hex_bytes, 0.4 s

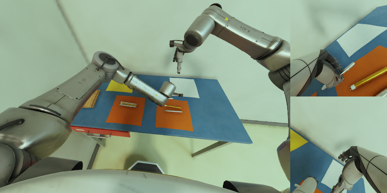R 189 329 518, 0 100 0, 11 0 99, 104, tips 9 -10 133, 25 112 135, 6 113 135, -11 113 131. L 158 601 482, 0 100 -2, -14 -2 -99, 6, tips 17 -39 134, 25 -61 135, 7 -61 135, -12 -59 131. Base. Head 6 50. Camera 794, 0 77 64, 100 0 0

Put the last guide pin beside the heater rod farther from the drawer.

800800800800800800000800800800800800800800800800800800800AA881D8AA80B7EF81CFFF7F480780A800800800800800800800800800800800800800800
